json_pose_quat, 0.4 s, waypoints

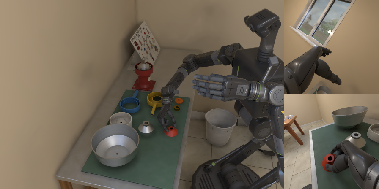R 426 -54 38, -33 64 -70, 89 46 0, 27, tips 15 18 125, 15 76 126, 7 44 74, -10 40 66, -21 39 59. L 415 310 601, 66 -75 -10, -72 -59 -36, 96, tips 15 12 123, 21 -106 124, 4 -106 125, -13 -107 122, -28 -104 102. Base. Camera 718 999 1064, -10 -80 -59, -99 15 -3
{"right": {"position": [0.426, -0.054, 0.038], "rotation": [0.331, -0.478, -0.788, -0.203], "gripper": 0.027, "thumb": [0.015, 0.018, 0.125], "index": [0.015, 0.076, 0.126], "middle": [0.007, 0.044, 0.074], "ring": [-0.010, 0.040, 0.066], "little": [-0.021, 0.039, 0.059]}, "left": {"position": [0.415, 0.310, 0.601], "rotation": [0.158, 0.607, -0.426, 0.652], "gripper": 0.096, "thumb": [0.015, 0.012, 0.123], "index": [0.021, -0.106, 0.124], "middle": [0.004, -0.106, 0.125], "ring": [-0.013, -0.107, 0.122], "little": [-0.028, -0.104, 0.102]}, "base": [0.000, 0.000, 0.000]}

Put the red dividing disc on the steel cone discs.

{"right": {"position": [0.426, -0.054, 0.039], "gripper": 0.002, "thumb": [0.015, 0.026, 0.125], "index": [0.015, 0.066, 0.126], "ring": [-0.010, 0.040, 0.065]}, "left": {"rotation": [0.158, 0.608, -0.426, 0.652]}}
